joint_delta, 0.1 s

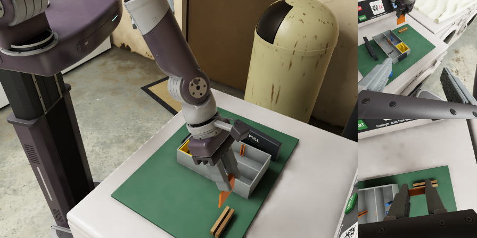R joints 11 31 55 64 120 -4 67, 562 -302 150, 45 -15 -88, -32 -95 -1, 31. L joints 15 -7 44 141 97 55 -1, 275 59 316, 32 -75 -58, -93 -37 -4, 94. Torso joints 938. Camera 577 -749 680, -21 74 -64, 96 27 0

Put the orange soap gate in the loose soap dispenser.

R430483529481519464544493 L501500500500499500500500
